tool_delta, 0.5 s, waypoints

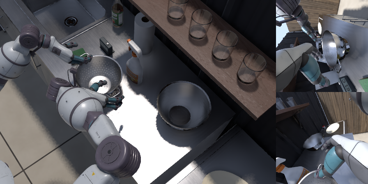R -69 1202 695, 56 54 63, 71 9 -70, 89, tips 21 3 154, 30 113 155, 6 113 154. L -227 1194 906, 63 55 55, -66 -1 75, 89, tips 22 -3 154, 30 -112 155, 6 -113 154. Camera 1388, 4 87 50, 100 -4 0

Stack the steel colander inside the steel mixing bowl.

R457490537500500500473t500513500i500484500m500484500 L540504539500501499474t500488500i500515500m500517500
